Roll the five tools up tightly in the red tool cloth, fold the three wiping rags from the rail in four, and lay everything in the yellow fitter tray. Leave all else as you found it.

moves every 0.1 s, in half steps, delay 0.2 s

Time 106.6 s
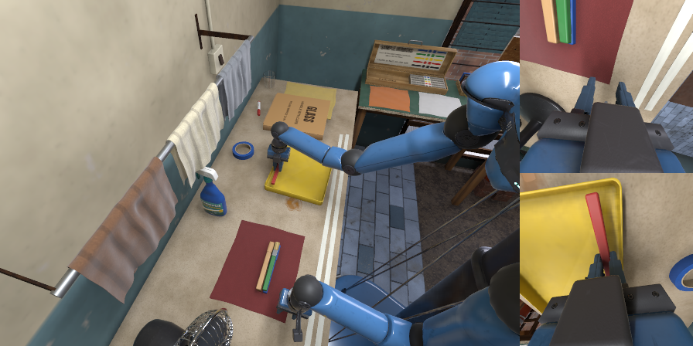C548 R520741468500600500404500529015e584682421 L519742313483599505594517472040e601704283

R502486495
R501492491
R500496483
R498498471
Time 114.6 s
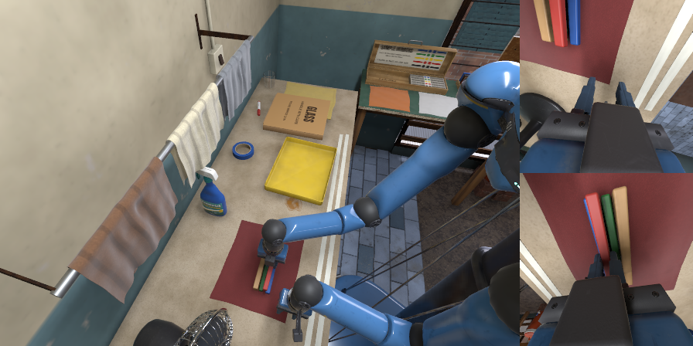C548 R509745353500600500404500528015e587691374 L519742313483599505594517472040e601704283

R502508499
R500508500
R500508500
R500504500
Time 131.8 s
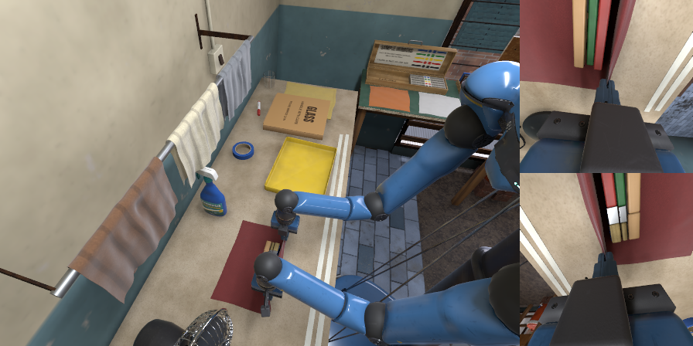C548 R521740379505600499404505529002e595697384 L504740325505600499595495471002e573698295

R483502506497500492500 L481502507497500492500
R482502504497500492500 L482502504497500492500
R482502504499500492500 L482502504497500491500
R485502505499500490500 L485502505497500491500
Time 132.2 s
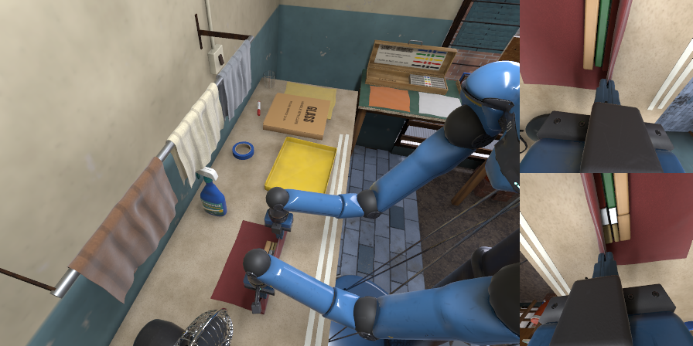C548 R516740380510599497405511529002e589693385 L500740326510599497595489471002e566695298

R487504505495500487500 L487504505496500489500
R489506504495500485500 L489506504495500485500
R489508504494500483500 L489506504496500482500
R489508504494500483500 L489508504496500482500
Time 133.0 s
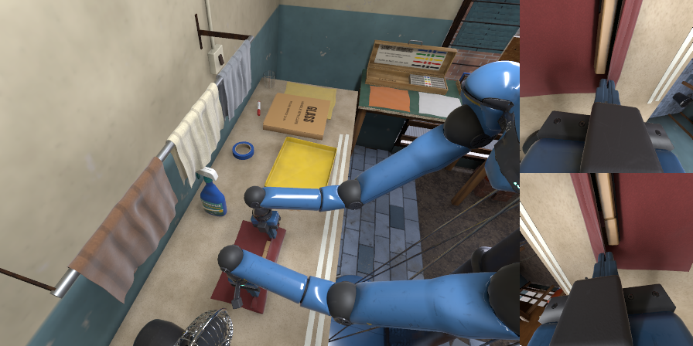C548 R511743382530595491409532527002e572682387 L494743328530595491591468472002e550684304

hold
hold
R498500501501500497500 L498502501499500498500
R496502501 L496502501
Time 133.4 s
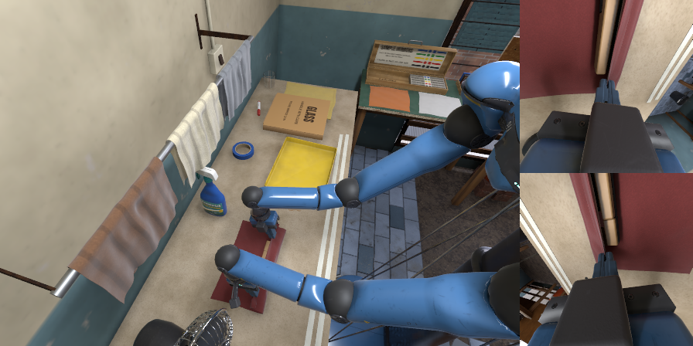C548 R511743382531595490409533527002e572682387 L494743328531595491590467472002e550683304

R492502501499500496500 L494502502499500496500
R492504503498502494500 L494504502498500494500
R491502503498502494500 L491504503498500494500
R491504503498500494500 L491504503498500494500
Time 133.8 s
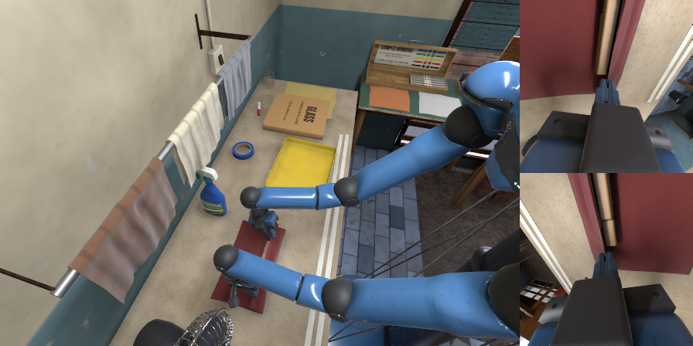C548 R510744382534594490410535527002e569679387 L493744328534594490589465472002e547680305

R489504504498500494500 L491504503498500494500
R491502503 L491504503499500496500
R494500502499500498500 L494502500499500496500
R498500501501500497500 L497500499
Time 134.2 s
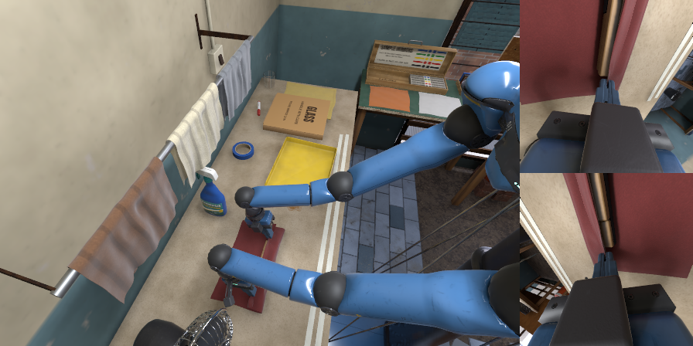C548 R507745383538592488412540527002e563672388 L491745329538592488588460473002e541674307

hold
R500500500 L500500500
hold
hold
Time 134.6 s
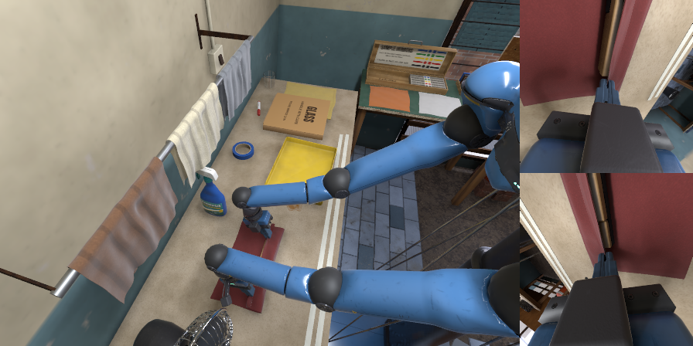C548 R507745383539591489413540528002e561670388 L490745329539591488587459473002e540673307

R500500500499500498511 L500500500500500500511
hold
hold
L502498499
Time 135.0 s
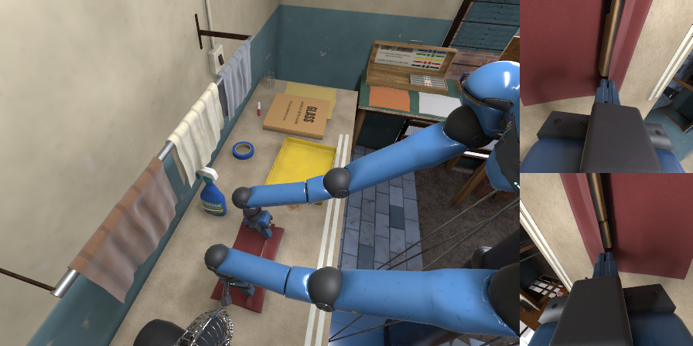C548 R507745383540591489413541527002e560669388 L490745329539591488587459473004e540673307

hold
hold
hold
hold
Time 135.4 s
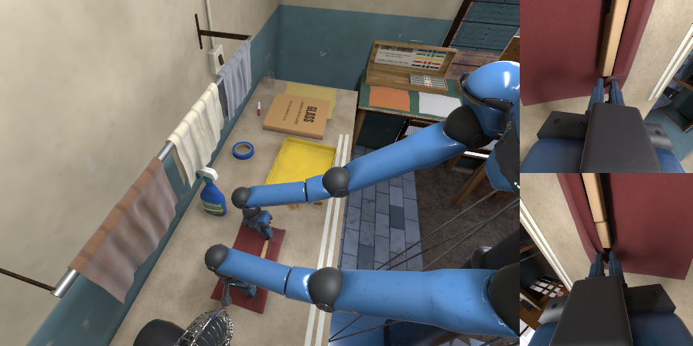C548 R507745383540591489413541527013e560669388 L490745329539591488587459473013e540673307

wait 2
R500498500499500503500 L498500501
R498498501499500504500 L496500501501500504500
R496500501502500506500 L496500501502500506500
R494500502503500508500 L494500502503500508500
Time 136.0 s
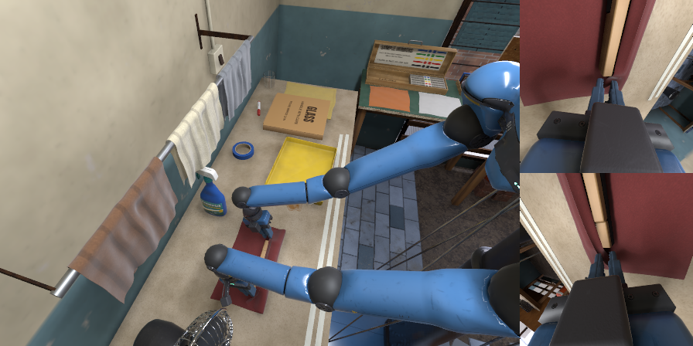C548 R506745383538592488412540527013e561671388 L490745329538592488588460473013e540673307

R492502503504500511500 L491498503501500510500
R489502504503500514500 L491500503502498512500
R489502504502500512500 L489502504505498513500
R489500504504500511500 L487500505505500513500
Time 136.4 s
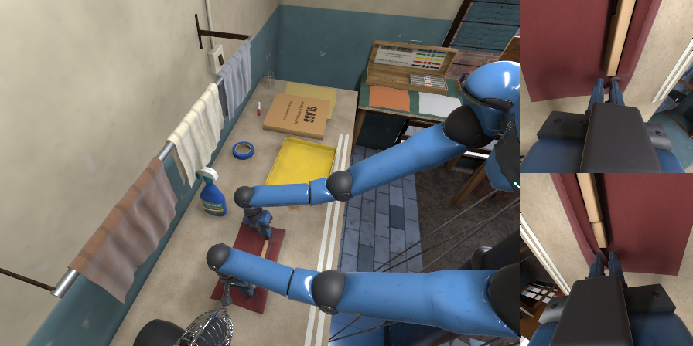C548 R504745384531595490410532528013e565675387 L488745330531594490590467473013e543677306

R488500502504498511500 L487500505504500511500
R486498503502498512503 L485500505504500511503
R485496505502500512500 L484498503504500511500
R483494506504502511505 L485494505501500510505
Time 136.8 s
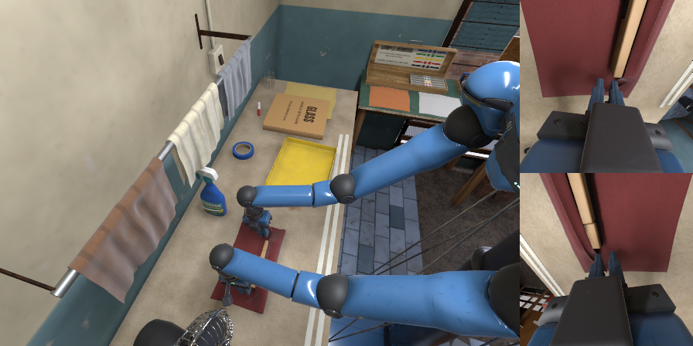C548 R502745384522597493407523528013e568678387 L485745331522597494593477472013e546679305

R479490507504500511500 L481490507501500510500
R479488505504500511500 L477488508504500511500
R477486508503500509500 L477486506504500511500
R477488508503500509503 L477488506503500509503
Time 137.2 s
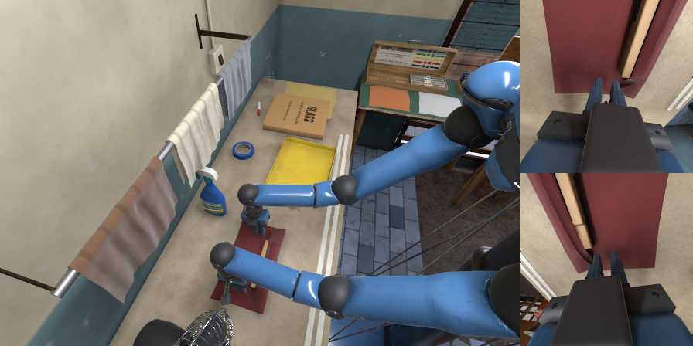C548 R497743386513599495405514529018e569679387 L481744332514599496595485472018e546680305

R475488507503500509500 L475488507503500508500
R473488507503500508500 L474488509503500508500
R471488508502500506500 L472488510503500508500
R470488511502500506503 L469488509502500506503
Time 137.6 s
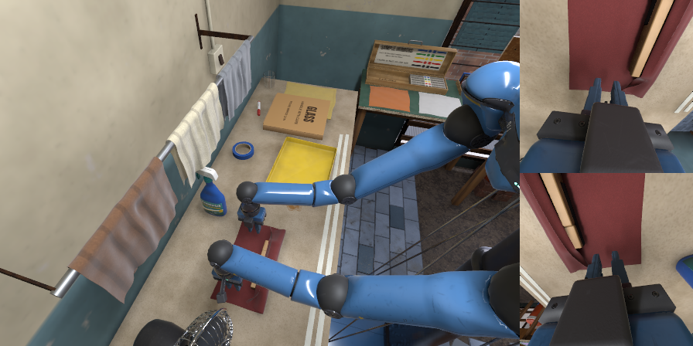C548 R491741388507600498405507529021e567677387 L475741334508600498595492471021e544678306

R468488511503500508500 L467488509502500506500
R470488511503500508500 L470490511502500506500
R473490507500500506500 L474490509500500506500
R479492507499500504503 L477490506500500506503
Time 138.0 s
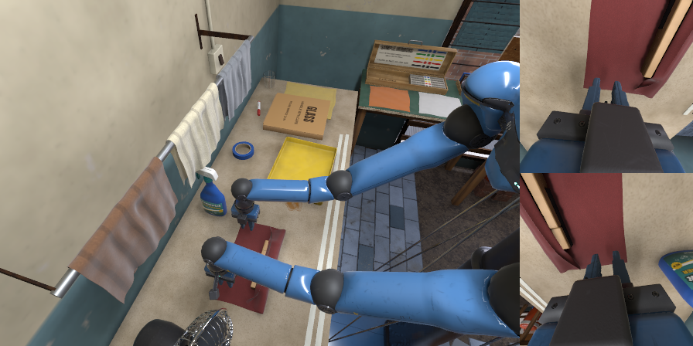C548 R485738390502600499404502529024e563672388 L468739336504600499596496471024e540673307

R483492506501500504500 L485494505501500504500
R491496503 L491496503
R496498499 L496498501501500502500
R498498501
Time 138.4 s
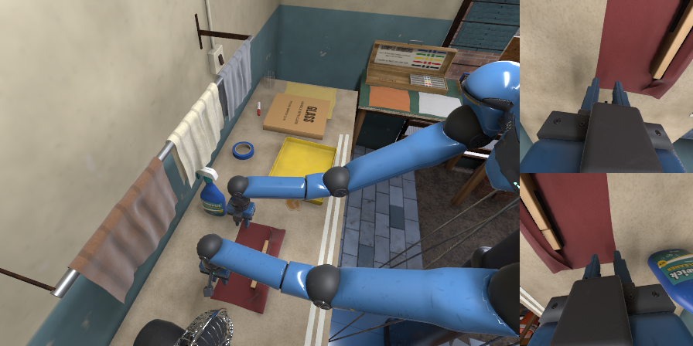C548 R481737391500600500404500529027e560669388 L464738337501600500596499471027e538670308

R500498500
hold
hold
hold
R500504500 L500504500
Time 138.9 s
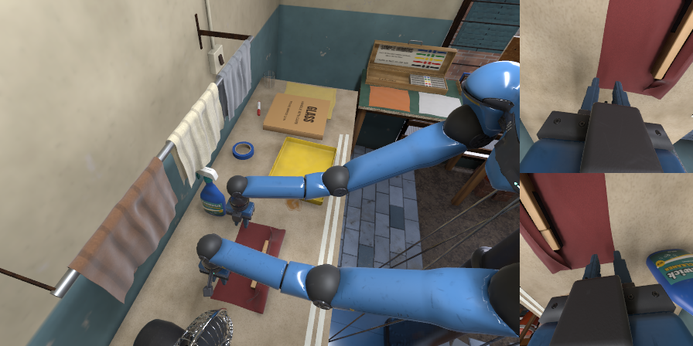C548 R480737391500600500404500529027e560669388 L464737337500600500596500471027e538670308

R500518500e502520499 L500516500e498516501
R502532499e502540499 L500532500e500536500
R502542499e502546499 L500542500e500544500
R498540501e500542500 L500540500e500540500
R498532501e500536500 L500532500e500536500
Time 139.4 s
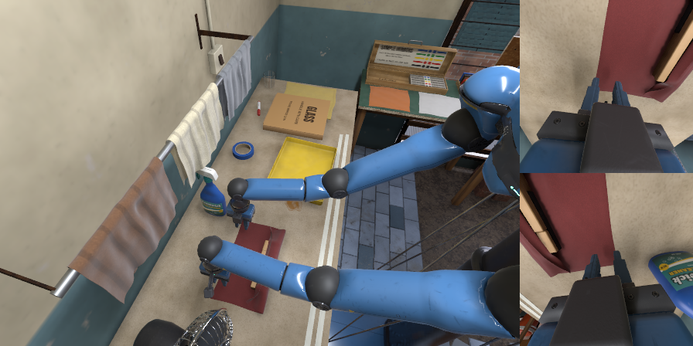C548 R481743391500600500404500529027e560675388 L464743337500600500596500471027e538676308

R500516500e500522500 L500518500e500522500
Re502506499 Le500506500
L502498499
hold
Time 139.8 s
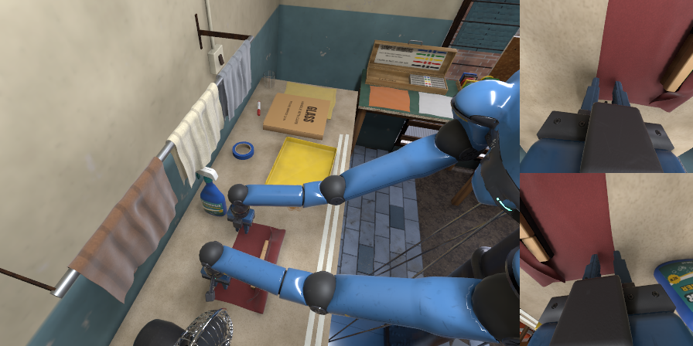C548 R480748391500600500404500529027e560680388 L464749337500600500596500471027e538682308

hold
R506498498 L506498498500500500503
R514496497 L515494495500500500505
R525490493 L526488489
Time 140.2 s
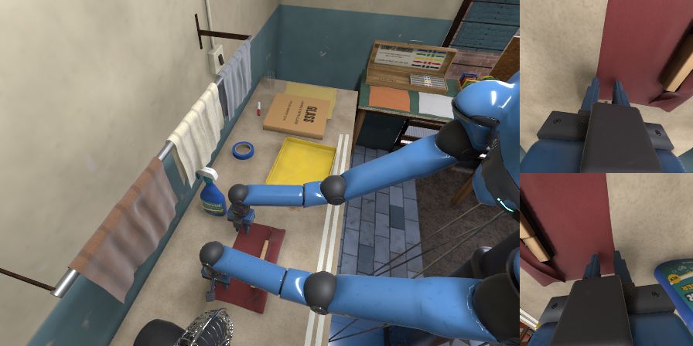C548 R481748391500600500404500529027e561681388 L464749337500600500596500471027e538682308

R537486491 L533484486500502500508
R543484489 L541482484
R547484488500500500503 L547482484
R549484487 L548484481
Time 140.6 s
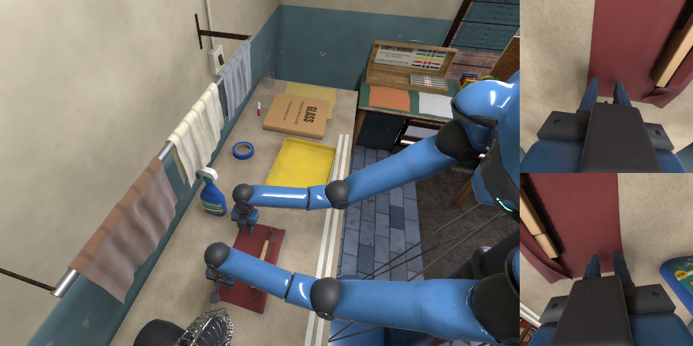C548 R487746390500600500404500529027e568690387 L470746335500600500596500471035e546691305

R549486487 L548486481499500498505
R545490489 L543488483
R539494491 L540492486
R535498492 L536498488
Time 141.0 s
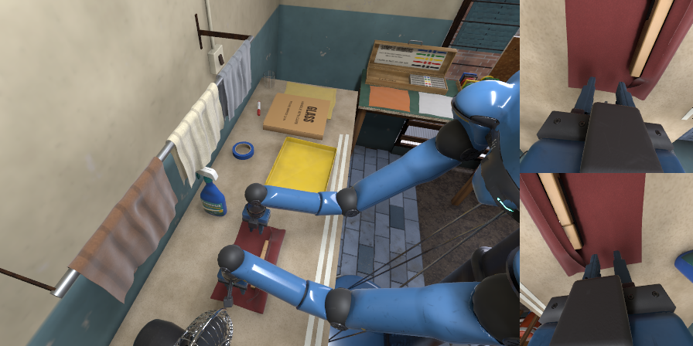C548 R497742387499600500404499529030e578698386 L480742331500600500596500471040e554699301

R533500491 L534502488
R531502491 L532504489
R529502492 L528504490
R521504495 L522506490
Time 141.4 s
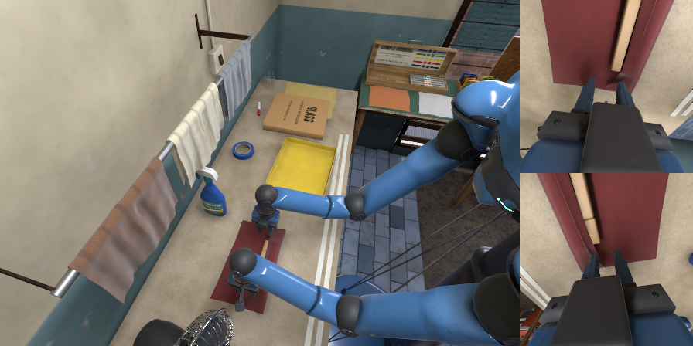C548 R505742385499600500404499529030e584702385 L488742328500600500596500471040e561703299

R514506497 L514506493
R508508497 L508510497
R502510499 L504514499
R500516500 L502518499
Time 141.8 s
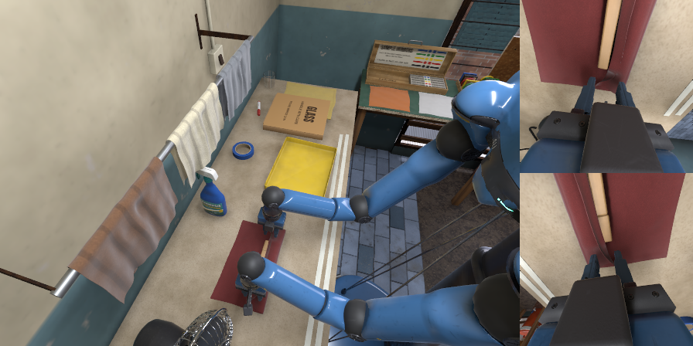C548 R509743384499600500404500529030e587704385 L493743326500600500596500471040e564705298

R500518500 L502518499
R502520499 L502518499
R502518499 L500518500
R500514500 L500514500
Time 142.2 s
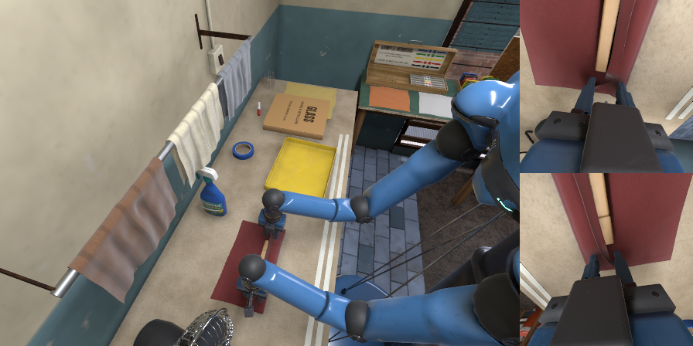C548 R509747384500600500404500529030e588704385 L493747326501600500596499471040e565706297

R500508500 L500510500
R500504500
hold
hold
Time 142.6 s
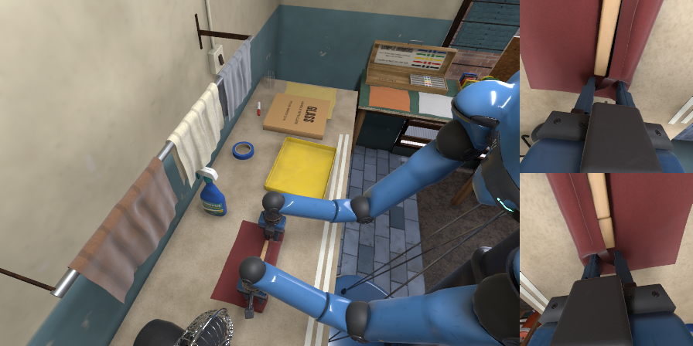C548 R509749384500600500404500529030e588704385 L493750326500600500596499471040e566706297

hold
R500500500500500500494 L500500500500500500490
L500500500502500499490
L500498500500500500490
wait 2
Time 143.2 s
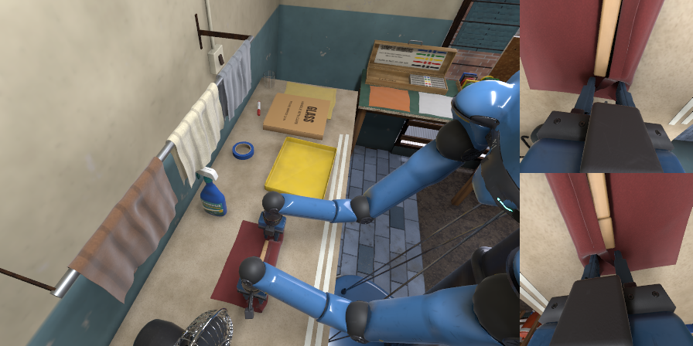C548 R509750384500600500404500529030e588704385 L493750326501600500596499471040e566706297

hold
R500498500500500500493 L501500502500500500493
hold
hold
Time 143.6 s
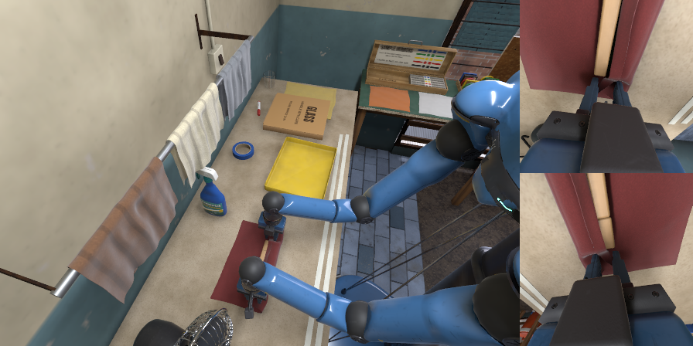C548 R509750384500600500404500529018e588704385 L493750326500600500596499471030e566706297

hold
R502500499500500500494 L500498500500500500492
hold
hold
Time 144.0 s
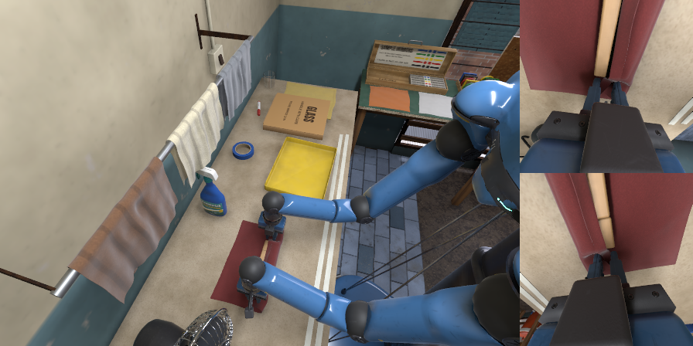C548 R509750384500600500404500529011e588704385 L493750326501600500596499471017e566706297

R500500500
R500500500500500500497 L500500500501500502494
R500500500500500500504
R500500500500500500490
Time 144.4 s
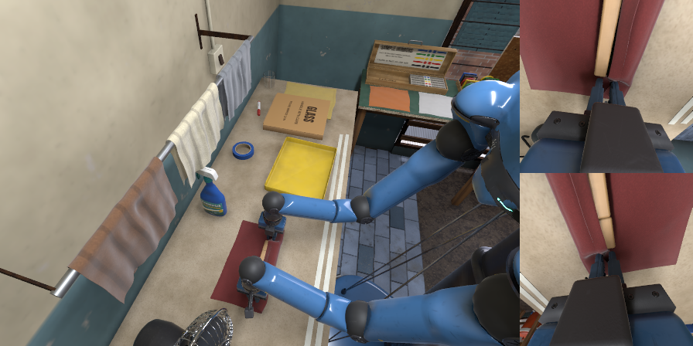C548 R509750384500600500404500529006e588705385 L493750326500600500596500471009e566706297

R500498500500500500503
hold
hold
hold
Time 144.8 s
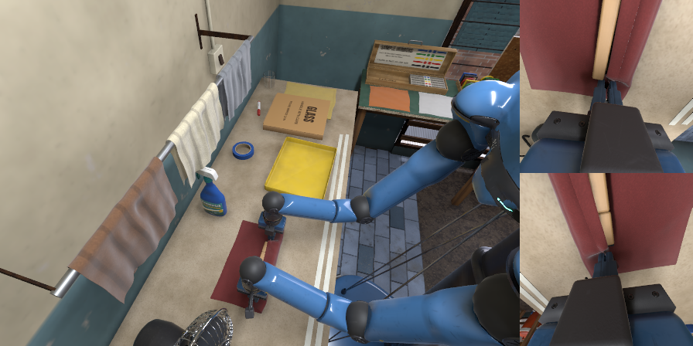C548 R509750384500600500404500529006e588704385 L493750326500600500596500471009e566706297

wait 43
R500500500500500500495 L500500500500500500495
hold
hold
L500498500
hold
hold
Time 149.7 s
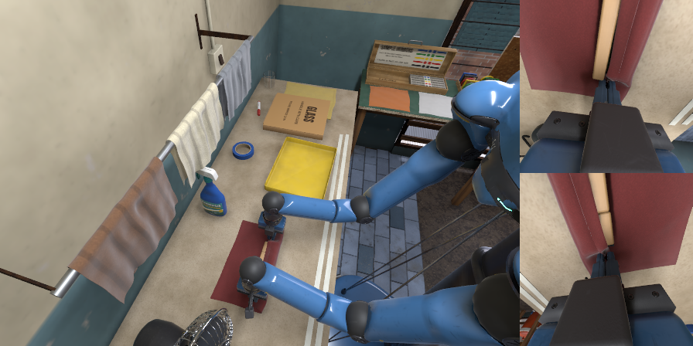C548 R509750384500600500404500529001e588704385 L493750326500600500596500471002e566706297

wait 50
R502494499 L499494498
R503488501 L501488497
R504482501 L501480497
R504476499 L502476499
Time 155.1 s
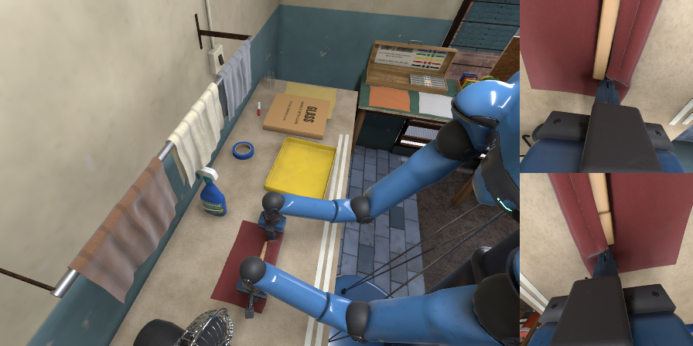C548 R510749384500600500404500529001e588704385 L493749326500600500596500471002e566706297

R504478499 L502480499
R502484499 L499484498
R498492501 L496490499501500497500
R492498503501500496500 L492496503501500496500
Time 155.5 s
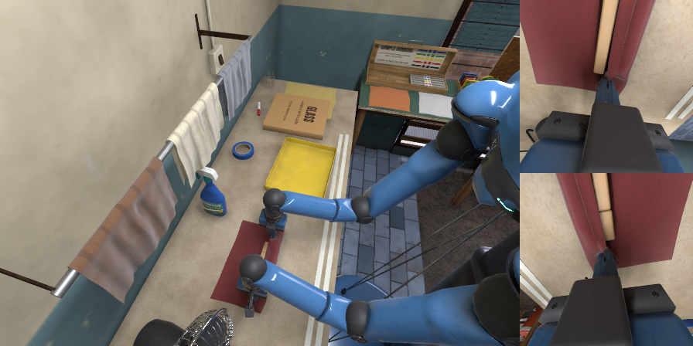C548 R510744384500600500404500529001e588704385 L493745326500600500596500471002e565706297

R491500503500500494500 L489500504498500494500
R489500504498500494500 L487500505498500494500
R489500504 L489498504498500494500
R492498503499502496500 L492498503499500496500
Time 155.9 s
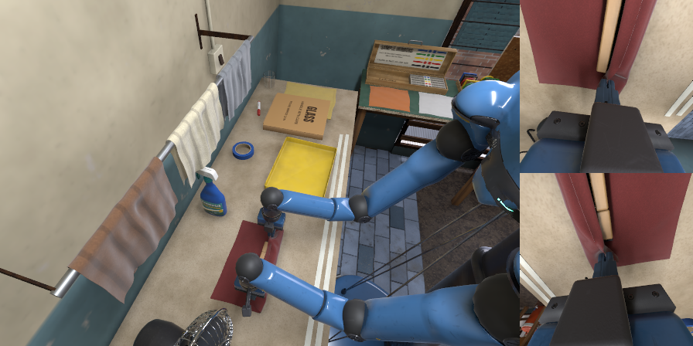C548 R509744384503600500404503529001e584702385 L491744326503600499596497471002e561703299

L496498501
R500500500500500500500
hold
L500500500
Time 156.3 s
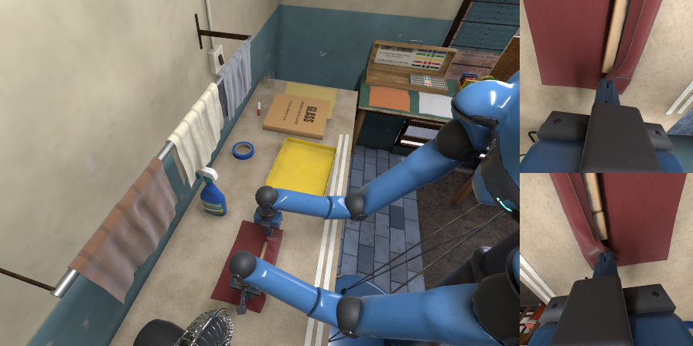C548 R507744385505600499405505530001e583701386 L489744327505600499595494471002e559702299

hold
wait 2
R501498502 L499498498
R501496502
R499496504 L499496496
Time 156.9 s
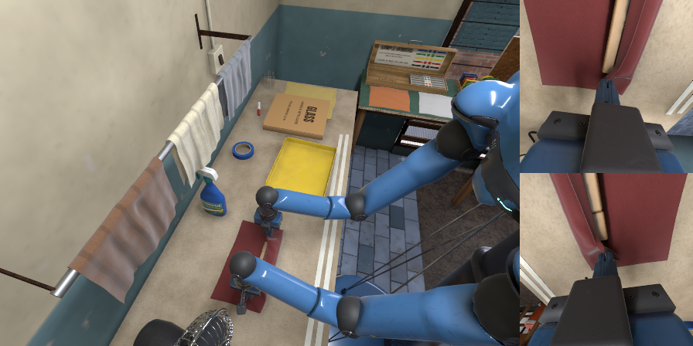C548 R507744385505600499405505530001e583701386 L489744327505600499595495471002e559702299

R500496506 L497496497
R499496504 L497496497
R499496504 L497498497
R498498505499500498500 L495500498499500498500
